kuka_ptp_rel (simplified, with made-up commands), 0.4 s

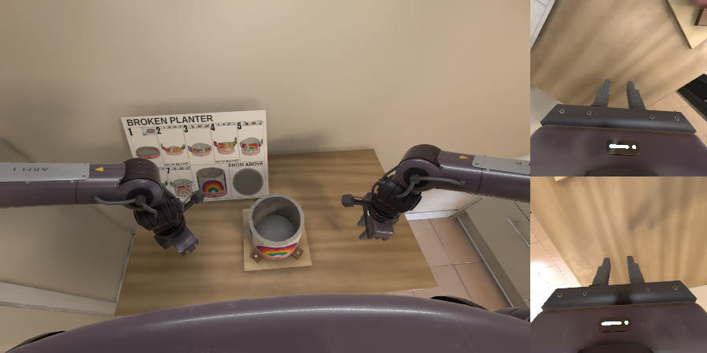R joints 93 72 -124 120 -62 -14 55, 344 -307 82, 0 0 -100, 98 -19 0, 30. L joints 93 49 -124 122 -61 -14 -70, 345 195 82, 0 0 -100, -75 -66 0, 30. Torso joints 822. Base. Camera 127 -6 702, 57 -4 -82, -8 -100 0

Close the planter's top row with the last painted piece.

L: PTP_REL {A1 0.00, A2 -0.18, A3 0.08, A4 0.05, A5 -0.07, A6 0.01, A7 0.23}
